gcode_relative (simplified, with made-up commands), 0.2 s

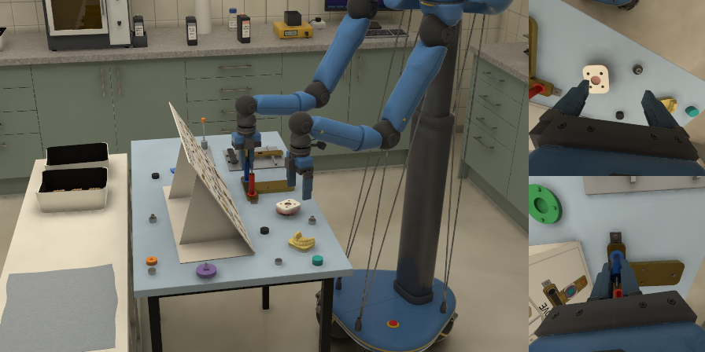R 595 -113 74, 0 0 -100, -99 13 0, 19. L 549 195 107, 0 0 -100, 0 100 0, 94. Base. Camera 1485 1910 1065, -39 -82 -42, -90 43 0

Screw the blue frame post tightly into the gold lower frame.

T1 G91 G1 X0.0 Y0.0 Z0.0 A0.0 B0.0 C-25.4 S0.0
